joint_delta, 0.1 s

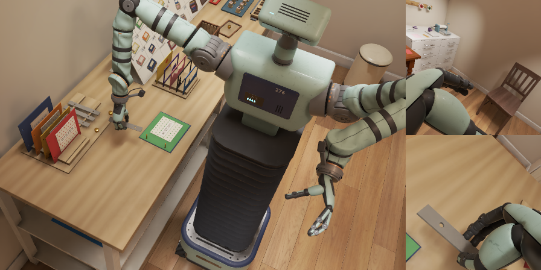R joints -6 115 -61 118 23 0 80, 169 -495 93, -33 11 -94, 95 2 -33, 16, tips 11 25 104, 20 53 105, 5 54 105. L joints -20 145 32 126 -145 48 -8, 498 206 498, 68 -58 -44, -61 -78 9, 81, tips 13 10 103, 18 -89 104, 3 -89 105. Torso joints 341. Base. Camera 1059 99 1322, -62 -18 -76, -41 90 11

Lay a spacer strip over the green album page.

R589463431586374342703485t500509497i500496499m500496498 B500500500
